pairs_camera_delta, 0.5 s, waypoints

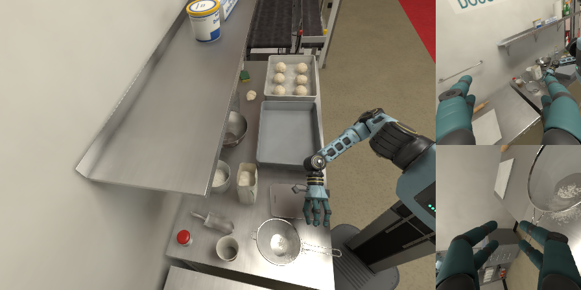R 366 286 824, -7 97 -24, -7 24 97, 34, tips 19 -25 131, 19 25 131, -19 25 131, -19 -25 131. L 581 410 144, -78 -32 53, 62 -42 66, 112, tips 19 66 131, 19 -66 131, -19 -66 131, -19 66 131. Camera 1050, -14 -60 -79

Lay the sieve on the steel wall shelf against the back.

R: position x=+46 y=+26 z=+36 rotation rx=-2.4 ry=+12.8 rz=+1.7 grip=+1 thumb thumb_x=+0 thumb_y=+0 thumb_z=-1 index index_x=+0 index_y=+1 index_z=+0 middle middle_x=+0 middle_y=+1 middle_z=+0 ring ring_x=+0 ring_y=-1 ring_z=+0 | L: position x=+0 y=+0 z=+0
